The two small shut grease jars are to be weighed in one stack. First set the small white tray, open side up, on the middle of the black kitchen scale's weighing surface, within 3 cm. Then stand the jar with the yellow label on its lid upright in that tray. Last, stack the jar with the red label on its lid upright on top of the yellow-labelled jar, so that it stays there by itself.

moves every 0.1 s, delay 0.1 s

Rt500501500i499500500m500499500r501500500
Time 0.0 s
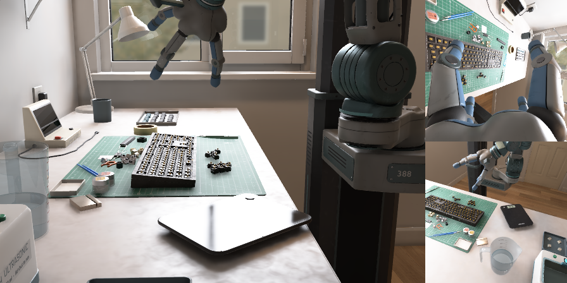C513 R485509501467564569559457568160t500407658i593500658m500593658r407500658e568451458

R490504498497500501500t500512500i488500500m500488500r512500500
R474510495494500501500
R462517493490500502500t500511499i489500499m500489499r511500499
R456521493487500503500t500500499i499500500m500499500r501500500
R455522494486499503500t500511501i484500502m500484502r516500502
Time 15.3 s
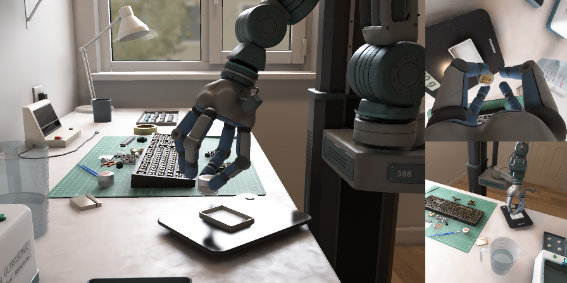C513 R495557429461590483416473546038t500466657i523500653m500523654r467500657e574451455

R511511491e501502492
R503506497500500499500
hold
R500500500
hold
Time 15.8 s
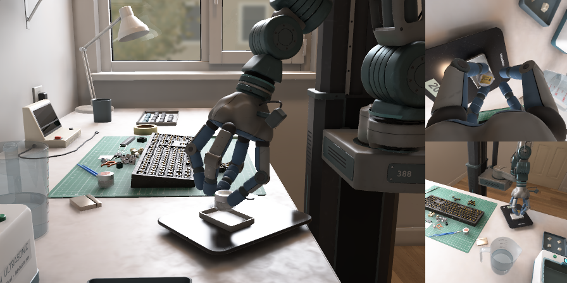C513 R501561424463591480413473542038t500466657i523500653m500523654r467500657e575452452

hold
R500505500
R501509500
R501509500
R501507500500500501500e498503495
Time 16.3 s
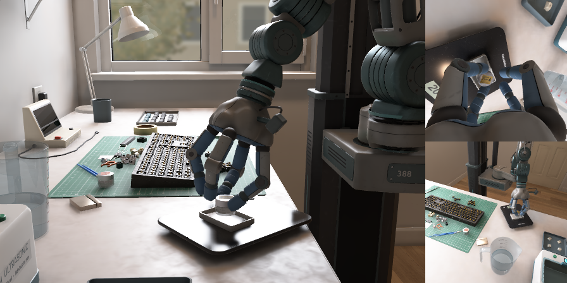C513 R501564424463591480413474542038t500466657i523500653m500523654r467500657e573452451

R501505500
R501504500t500505498r508499497
R499502501t500502499r503500499
Rt500499500i501500500m500501500r499500500
R500498500t500497500i503500500m500503500r497500500
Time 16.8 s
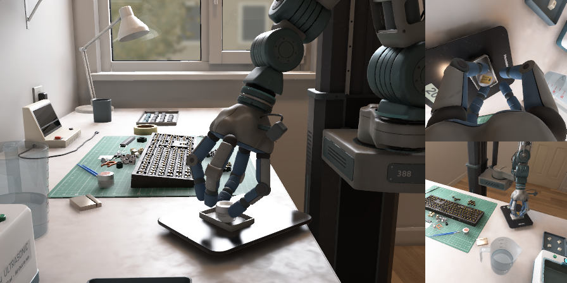C513 R501566425462590480413473542039t500465657i523500653m500523654r466500657e572453450

R500499500t500495500i506500500m500506500r495500500
Rt500490501i515500503m500516503r490500500
Ri516500503m500516503r492500500
Rt500496500i514500503m500514503r495500500
R500497501i509500502
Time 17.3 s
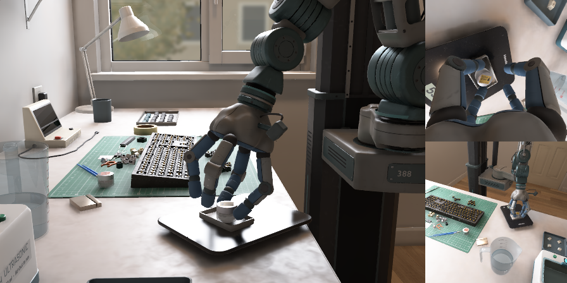C513 R501566425462590480413473542064t500455658i537500656m500538656r456500657e572453450

R496486504t500501500m500505501
R489474510500501500500
R478472520500502500500
R468477529500504500500
R461484535501505500500
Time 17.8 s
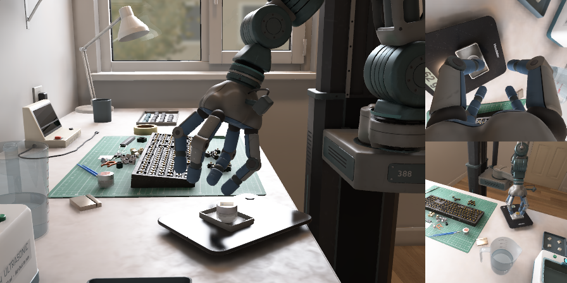C513 R495556431461590481414473544070t500455658i544500657m500544657r456500657e575452453

R460489536501505500500
R460493537501505500500
R459495537501505501500
R459497537501505501500
R460499537501505501500
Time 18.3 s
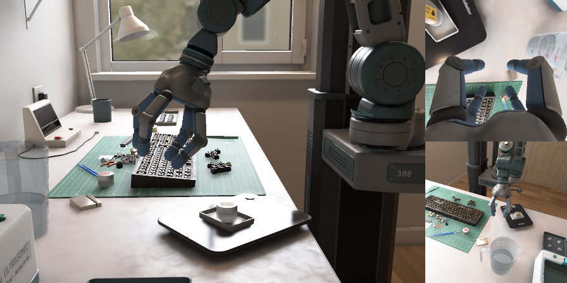C513 R473551451460591486419472551070t500456658i544500657m500544657r456500657e562453458

R460501537501506500500
R459502537501506500500
R459504537500505501500
R460506537500505501500e466516517
R462511535501505501500
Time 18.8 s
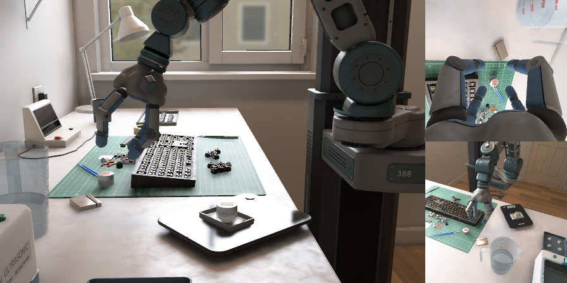C513 R451552471459591491424471559070t500456658i544500657m500544657r456500657e542458467

R466517531501504501500
R475523523
R486524514500501501500
R494517505
R498508501
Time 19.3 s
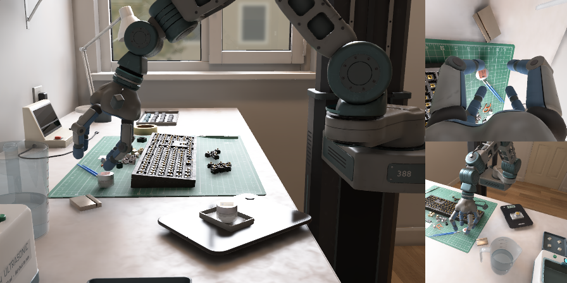C513 R438563484458591494427471562070t500456658i544500657m500544657r456500657e527467475

R500502500
hold
hold
hold
R500506502
R499513503
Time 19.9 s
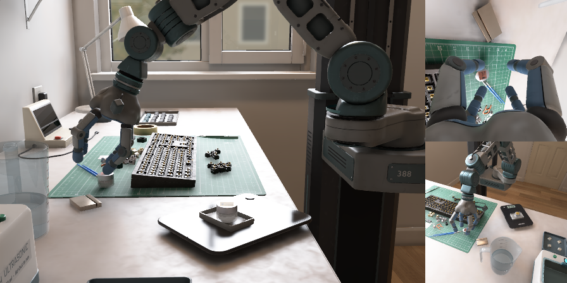C513 R437564484458591494427470562070t500456658i544500657m500544657r456500657e526468476

R499514503500501500500
R500512501t500506500i495500500m500494500r506500500
R501508500t500512500i489500500m500488500r512500500
R501505500t500512500i489500500m500488500
R500502500t500506500i489500500m500489500r511500500
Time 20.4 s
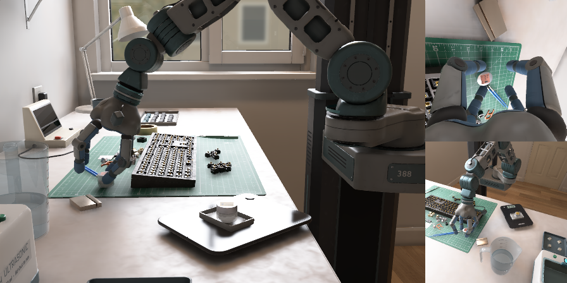C513 R437570485458591495428470563059t500461658i540500657m500540657r460500657e523470477

Rt500500499i496500500m500495500r499500500
Rt500502499m500499500r501500499
Rt500506499i497500499m500497499r506500498
Rt500509498i492500497m500492497r512500497
Rt500510497i489500496m500489496r515500496
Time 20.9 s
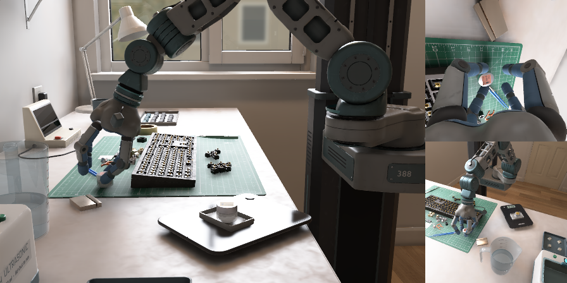C513 R437570485458591495428470563045t500466657i531500657m500530657r464500658e523471477

Ri492500497r514500495
R501498500
R503490498m500499499
R506481494
R514475486500498500500
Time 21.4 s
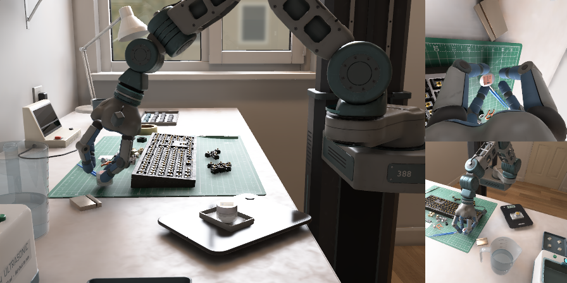C513 R438569485458590495428470563033t500468657i521500654m500520653r466500657e524470476

R522473479500496500500
R529475473500495499500
R533479470501495499500
R535483468501494500500
R536486467500493500500
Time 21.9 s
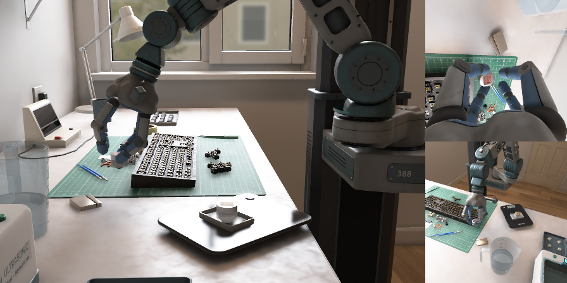C513 R450556473458591492424470558033t500468657i521500654m500520653r466500657e538461469

R536489466500493499500
R536491466500493499500
R537492466500493499500
R537494466500493499500
R537496466500493499500
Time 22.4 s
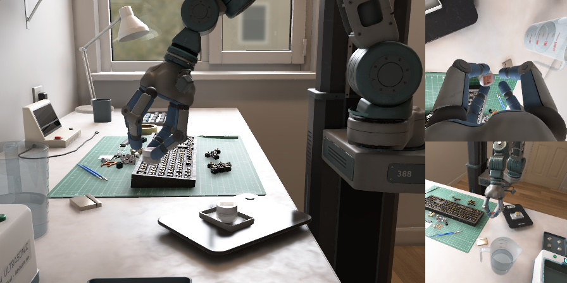C513 R469550455459590487417470547033t500468657i521500654m500520653r466500657e558454460

R537498466500493500500
R537499466500494500500
R537501465500494499500
R536505466500494499500
R533508469500495500500
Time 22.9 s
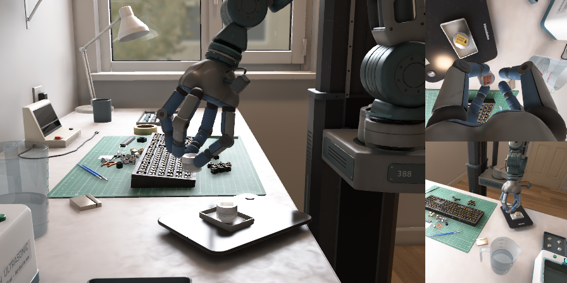C513 R489549436461591482412470537033t500468657i521500654m500520653r466500657e575452454

R525512477500497500500
R517515484
R509512492
R504507497
hold
